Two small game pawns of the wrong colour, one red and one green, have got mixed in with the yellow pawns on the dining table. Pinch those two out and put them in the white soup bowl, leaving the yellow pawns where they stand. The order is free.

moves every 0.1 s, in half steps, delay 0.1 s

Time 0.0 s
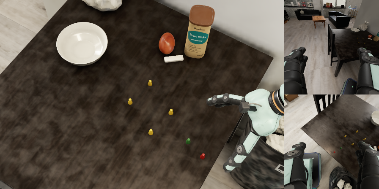C563 R554761355443582496492499600152t500408677i515590678m485590678e615702272 L520742217438543565568490572152t500592677i515409678m485409678e651704164

hold
R501506502501498502500t500504500i500497500m500497500
R503514503503492503500t500507500i500493500m500493500e496496507
R505526505504486505500t500510500i500490500m500490500e502494516
R508538508504480507500t500510500i500490500m500490500e507490527
R511548511506476509500t500509500i500490500m500490500e515486541
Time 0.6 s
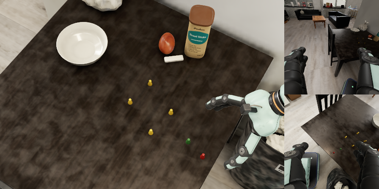C563 R555766356441580493482496598138t500419677i515579679m485579679e615701275 L520743217438543565569490572152t500592677i515409678m485409678e651704164

R512554515507472511500t500507499i500490499m500490499e524484551
R512556513508472512500t500506499i500490499m500490499e533484561
R514558513508472512500t500506500i500490500m500490500e533486568
R514558513508472512500t500507500i500490500m500490500
R512558515508472512500t500508500i500489500m500489500
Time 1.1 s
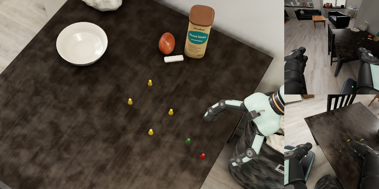C563 R558782360435573481457485589109t500431677i515562678m485562678e623697292 L520742217438543565569490572152t500592677i515409678m485409678e651704164

R512558515508472512500t500508500i500488500m500488500
R512558513508472512500t500508500i500488500m500488500
R512562513508472512500t500508500i500488500m500488500e499494594
R510566514508472512500t500509500i500488500m500488500e486496601
R506568513506474513500t500509500i500489500m500489500e475500606
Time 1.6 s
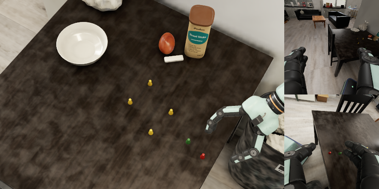C563 R561796363433567469440475576082t500442677i515546678m485546678e625695317 L520742217438543565569490572152t500592677i515409678m485409678e651704164

R499568513506476513500t500509500i500489500m500489500e463506606
R492566510505480509500t500509500i500488500m500488500
R485564506504486505500t500510500i500488500m500488500
R484552502503494503500t500511500i500488500m500488500
R485538500502498501500t500511500i500495500m500495500
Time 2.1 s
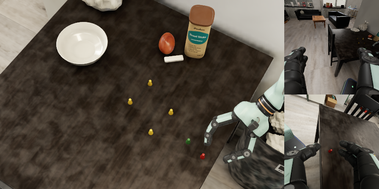C563 R559813365433563460431467565050t500457677i515529678m485529678e613697341 L520742217438543565568490572152t500592677i515409678m485409678e651704164

R490522501t500512500i500496500m500496500
Rt500512500
R500502500t500501500
Rt500505498i500494498m500494498
Rt500502500i500499500m500499500
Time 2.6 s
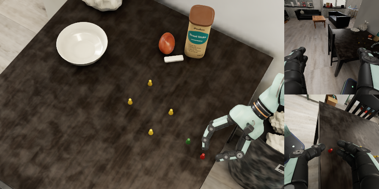C563 R558816365433563460431467564034t500468676i515524678m485524678e610698344 L520742217438543565568490572152t500592677i515409678m485409678e651704164

R498502501t500505500i500498500m500498500
R492514500t500503501i500499501m500499501
R485526498t500504500
R479536499t500502500i500499500m500499500
R479538499t500506498i500495498m500495498
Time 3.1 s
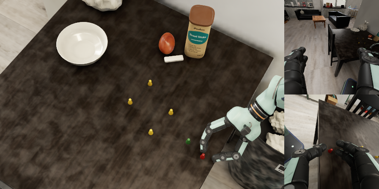C563 R555820365433563460431467564025t500474676i515522678m485522678e605699349 L520742217438543565568490572152t500592677i515409678m485409678e651704164

R481534499t500501500i500499500m500499500
R485526500t500501500i500499500m500499500
R494514500t500504499i500497499m500497499
Rt500500501i500502501m500502501
Ri500502501m500502501
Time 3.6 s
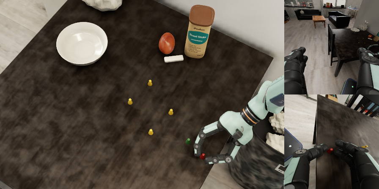C563 R552826365433563460431467564018t500479676i515519677m485519677e598702354 L520742217438543565568490572152t500592677i515409678m485409678e651704164

Rt500498501i500503501m500503501
Ri500500501m500500501
Rt500504500i500496500m500496500
Rt500505500i500494500m500494500
Rt500505500i500494499m500494499
Rt500505500i500494500m500494500
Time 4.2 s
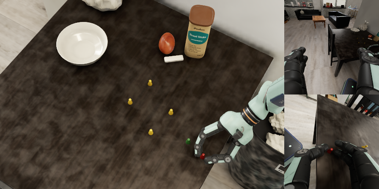C563 R552826364433563461431467564013t500481677i515516678m485516678e598702354 L520742217438543565568490572152t500592677i515409678m485409678e651704164

Rt500505500i500495500m500495500
Rt500505500i500495500m500495500
Rt500505500i500494500m500494500
Rt500501500i500495500m500499500
Rt500502499i500499499m500498499
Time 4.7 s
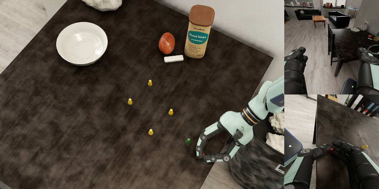C563 R552826364433563461431467564001t500486677i515509678m485512679e598702354 L520742217438543565568490572152t500592677i515409678m485409678e651704164

Ri500501499
Rt500504499i500500499m500495499
Ri500499500
hold
hold
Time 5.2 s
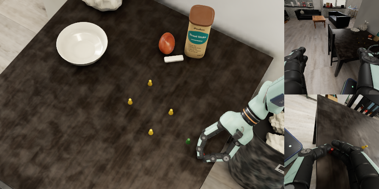C563 R552826364433563461431467564000t500487677i515508677m485512679e598702354 L520742217438543565568490572152t500592677i515409678m485409678e651704164

hold
R501480502
R499460504499502498500
R491446513500506500500
R480444526498510501500
R459456547498518499500
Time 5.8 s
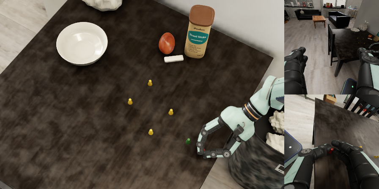C563 R549815369431563464434468568000t500487677i515508677m485512679e609698346 L520742217438543565568490572152t500592677i515409678m485409678e651704164

R441470564498528499500
R427482574498534499500
R422488579498536499500
R421492582498536501500
R421494582498538501500
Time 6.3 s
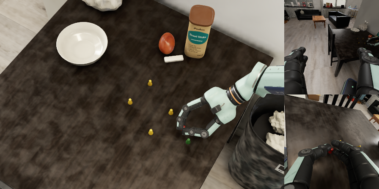C563 R530811389425564483456471585000t500488677i515508677m485512679e605699347 L520742217437543565568490572152t500592677i515409678m485409678e651704164

R421494582498538501500
R420492580498538501500
R420492580498538501500
R421492582498538499500
R421492582498538499500
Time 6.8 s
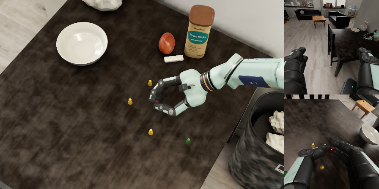C563 R511809408423564504483474595000t500488677i515508677m485512679e596701352 L520742217437543565568490572152t500592677i515409678m485409678e651704164

R419492582498538501500
R421494582498538501500
R420494580500538500500
R418492580500538500500
R420492580498538501500
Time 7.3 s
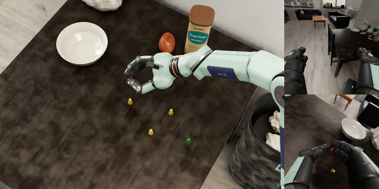C563 R490807430428565526514477596000t500488677i515508677m485512679e583706358 L520742217437543565568490572152t500592677i515409678m485409678e651704164

R427494574499534502500
R435494565501530502500
R440494562500528500500
R444494559500526500500
R443496557500524500500
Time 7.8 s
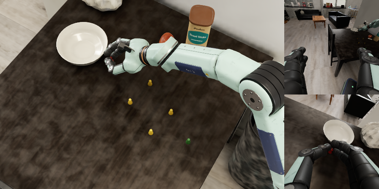C563 R474805447437565542539479590000t500488677i515508677m485512679e567713361 L520742217437543565568490572152t500592677i515409678m485409678e651704164

R444496559501524502500
R436498563501524502500
R435504565500522500500
R438508561500516500500
R445512557502512501500
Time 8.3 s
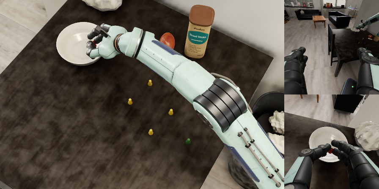C563 R457806465446565553556481581000t500488677i515508677m485512679e541729357 L520743217437543565568490572152t500592677i515409678m485409678e652704164

R451514555502508501500
R452518551502504499500
R462518542
R473514530
R488506516
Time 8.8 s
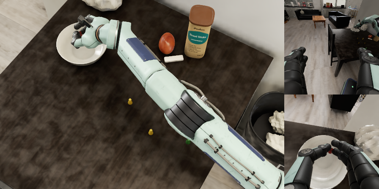C563 R448809475448565555558480579000t500488677i515508677m485512679e530747362 L520742217438543565568490572152t500592677i515409678m485409678e651704164

hold
hold
hold
hold
R496518499
R491536498
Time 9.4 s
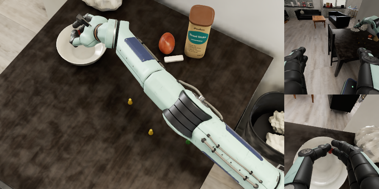C563 R447810476447565555558480579000t500488677i515508677m485512679e529749363 L520742217438543565568490572152t500592677i515409678m485409678e651704164

R489552499
R489554499501500502500
R489548499
R491538498
R496522499
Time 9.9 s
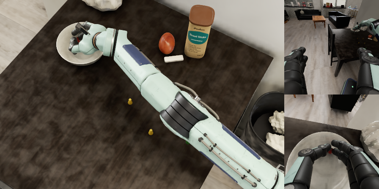C563 R444822476447564555558481579000t500488677i515508677m485512679e528754365 L520742217438543565568490572152t500592677i515409678m485409678e651704164

hold
R500498500
hold
hold
hold
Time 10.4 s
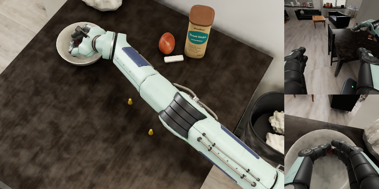C563 R444824475447564555558481579000t500488677i515508677m485512679e527755365 L520742217438543565568490572152t500592677i515409678m485409678e651704164

Rt500501499m500496498
Rt500501500m500499499
Rt500499500m500501500
Ri500501500
Rt500499500i500502500m500501500
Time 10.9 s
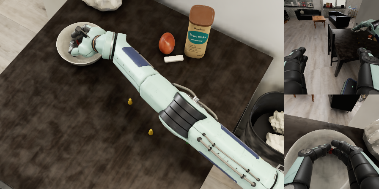C563 R444824475447564555558481579001t500486677i515508677m485513679e527755365 L520742217438543565568490572152t500592677i515409678m485409678e651704164

Rt500499500m500501500
Rt500497500i500504500m500503500
Rt500494499i500508500m500507499
Rt500491500i500511501m500508499
Rt500493500i500510501m500507499
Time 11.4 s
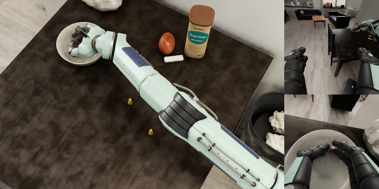C563 R444824475447564555558481579011t500482677i515514677m485517679e527755365 L520742217438543565568490572152t500592677i515409678m485409678e651704164

hold
Rm500501500
R500496500
R503482497
R506462492
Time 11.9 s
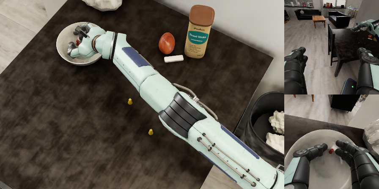C563 R444823475447564555558481579023t500476677i515522678m485522678e528754365 L520742217438543565568490572152t500592677i515409678m485409678e651704164

R511444489
R517438485500498500500t500499500i500501500m500501500
R526442474499494498500t500498500i500503500m500502500
R539450467501490498500
R549466453502486499500e555414483
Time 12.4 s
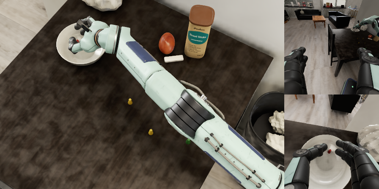C563 R448809471445564554556480580025t500475677i515523678m485523678e534739361 L520742217438543565568490572152t500592677i515409678m485409678e651704164

R562484446502482499500e573414493
R567494440499480498500e590418504
R570498439499478498500e601426514
R574500436501476498500
R575500434501476498500
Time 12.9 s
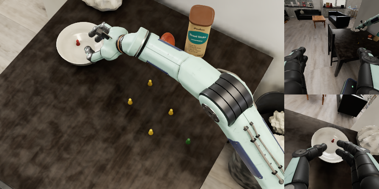C563 R465806456437563545542478588027t500474677i515525678m485524678e558718362 L520742217438543565569490572152t500592677i515409678m485409678e651704164

R579500431501474498500
R582500428501474498500
R585502425501472498500
R585502425502472499500
R585502425502472499500
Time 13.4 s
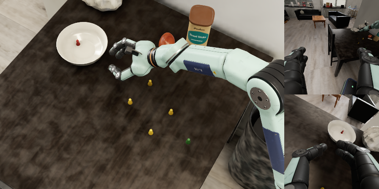C563 R485805436430563532520474595027t500474677i515525678m485524678e581707358 L520742217438543565569490572152t500592677i515409678m485409678e651704164

R587502424501472498500
R587500424499472498500
R587500424500472500500
R587502424502472499500
R588502426502472499500
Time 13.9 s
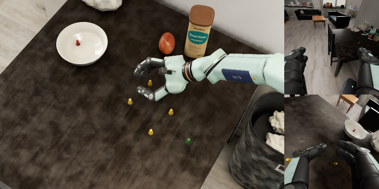C563 R507805416424563516497472596027t500474677i515525678m485524678e599700351 L520742217438543565569490572152t500592677i515409678m485409678e651704164

R586500427501472498500
R586500427501472498500
R587502424502472499500e548490464
R587502424500470500500
R586502427499472498500
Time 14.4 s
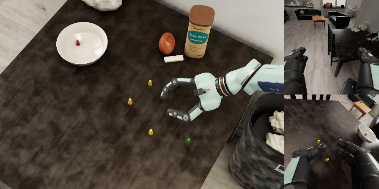C563 R529805395422562500474468591027t500474677i515525678m485524678e614697341 L520742217438543565568490572152t500592677i515409678m485409678e651703164

R584504427499472498500
R578510429502472499500
R555528443500476500500
R531546462499482498500
R505550482499488498500
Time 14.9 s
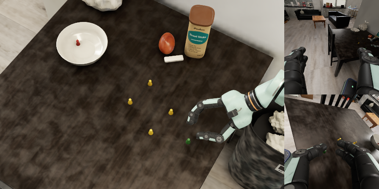C563 R548810377424562482454466582027t500474677i515525678m485524678e621697338 L520742217438543565569490572152t500592677i515409678m485409678e651704164

R493540496
R492524502
hold
hold
R500500500
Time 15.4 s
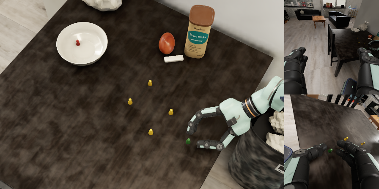C563 R546816376424562480452467581027t500474677i515525678m485524678e615698344 L520742217438543565568490572152t500592677i515409678m485409678e651704164

hold
R496506501t500502499i500498499m500498499
R490516503t500505499i500496499m500496499
R485528504t500501500i500499500m500499500
R480538503t500503499i500498499m500497499
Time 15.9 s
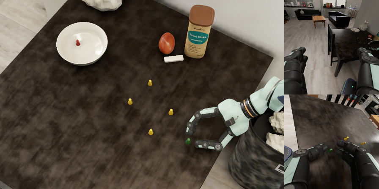C563 R545819377424562480452467581022t500478676i515522678m485521678e610699347 L520742217438543565568490572152t500592677i515409678m485409678e651704164

R478538504t500499500i500499500m500501500
R483532505500502500500
R488522503i500500501
hold
hold
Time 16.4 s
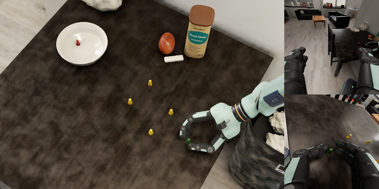C563 R541826377424562481452467581023t500477676i515522678m485522678e598702354 L520742217438543565568490572152t500592677i515409678m485409678e651704164

hold
hold
Ri500498500m500500501
R500500500t500504501i500495500m500496501
Ri500494499m500495500
Rt500504501i500494500m500494500
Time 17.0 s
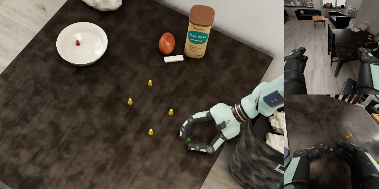C563 R541826377424562481452467581017t500479677i515518678m485519678e598702354 L520742217438543565568490572152t500592677i515409678m485409678e651704164

Rt500506500i500495500m500494500
Rt500506499i500495500m500495499
Rt500506500i500495500m500494500
Rt500506500i500495500m500494500
Rt500502500i500495500m500499500
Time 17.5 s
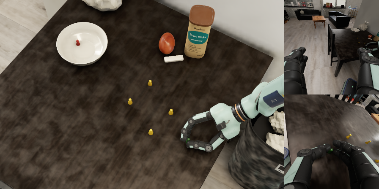C563 R541826377424562481452467581003t500487677i515511678m485513679e598702354 L520742217438543565568490572152t500592677i515409678m485409678e651704164

Rt500502498i500499499m500498498
Rm500498498
Rt500503499i500499500m500496499
Ri500499500
hold
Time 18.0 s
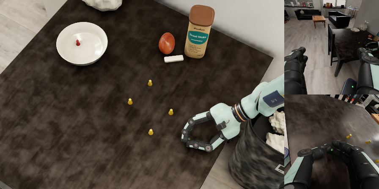C563 R541826377424562481452467581000t500488677i515508678m485513678e598702354 L520742217438543565568490572152t500592677i515409678m485409678e651704164

hold
hold
R501482502
R499462504
R493444512500504500500
R482442524499506498500
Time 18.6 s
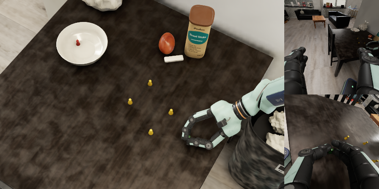C563 R540819379424563482453467582000t500488677i515508678m485512679e608699349 L520742217438543565568490572152t500592677i515409678m485409678e651704164

R461454548499512498500
R443468565499518498500
R429480575499520498500
R425486581501522498500
R421490584501524498500
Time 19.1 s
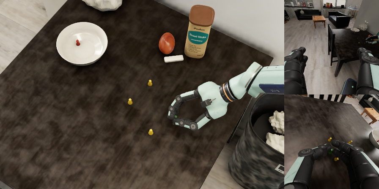C563 R526811395424565492464468588000t500488677i515508678m485512679e606699349 L520742217437543565568490572152t500592677i515409678m485409678e651704164

R421490584501524498500
R423488581501524498500
R423488583501524498500
R421490584501524498500
R421490584501524498500
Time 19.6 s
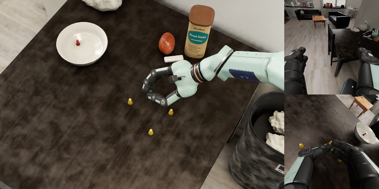C563 R506808418426567508482469593000t500488677i515508678m485512679e591703355 L520742217437543565568490572152t500592677i515409678m485409678e651704164

R421490582501524498500
R421490584501524498500
R421490584501524498500
R421490584499524498500
R423490583499524498500
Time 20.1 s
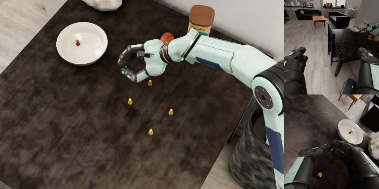C563 R486805440431569522500470596000t500488677i515508678m485512679e573710360 L520742217437543565568490572152t500592677i515409678m485409678e651704164

R421492584501524498500
R421494584501522498500
R425498581501520498500
R435504572502516499500
R442510561502512499500
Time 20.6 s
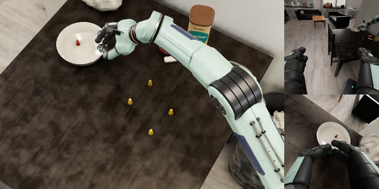C563 R466804461438571533517471594000t500488677i515508678m485512679e551725365 L520742217437543565568490572152t500592677i515409678m485409678e651704164

R449516557
R453520554502504499500
R462520544
R472516528
R488508516
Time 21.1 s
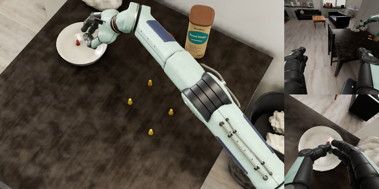C563 R455808473439571535520471593000t500488677i515508678m485512679e540742372 L520742217438543565568490572152t500592677i515409678m485409678e651704164

R495502505501500502500
hold
hold
hold
R498514501
R497526503
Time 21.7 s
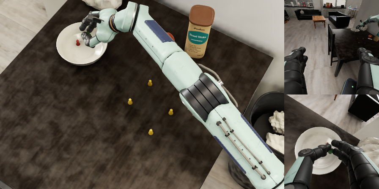C563 R455808473439571535520471593000t500488677i515508678m485512679e540743373 L520742217438543565568490572152t500592677i515409678m485409678e651704164

R495540504
R493542506
R493546504
R493546504502500499500
R493536504
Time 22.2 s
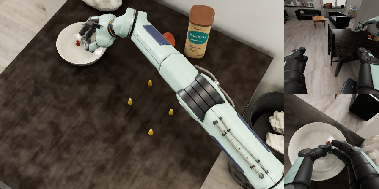C563 R453819474439571535520471593000t500488677i515508678m485512679e538749375 L520742217438543565568490572152t500592677i515409678m485409678e651704164

R496526501
R498514501
hold
hold
hold
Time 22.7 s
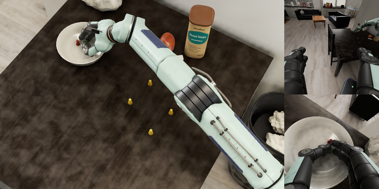C563 R452824475439571536520470593000t500488677i515508678m485512679e538751376 L520742217438543565568490572152t500592677i515409678m485409678e651704164

hold
Rt500501500m500498499
Rt500501500m500499500
Rt500499500i500501500m500501500
hold
Rt500499500i500502500m500501500
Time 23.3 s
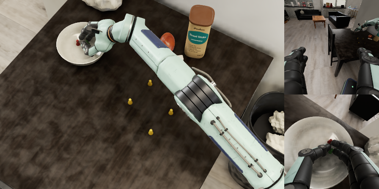C563 R452824475439571536520470593002t500487677i515508677m485514679e538751376 L520742217438543565568490572152t500592677i515409678m485409678e651704164

Rt500498500i500502500m500502500
Rt500495500i500506500m500505500
Rt500492499i500510500m500507499
Rt500492499i500511500m500507499
Ri500508501
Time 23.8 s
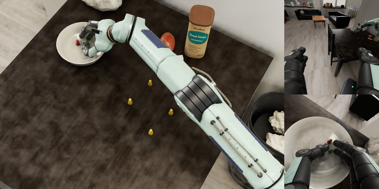C563 R452824475439571536520470593017t500479676i515518677m485520678e538751376 L520742217438543565568490572152t500592677i515409678m485409678e651704164

Rm500502500
hold
R502490499t500498500i500502500m500501500
R506476498
R509456495
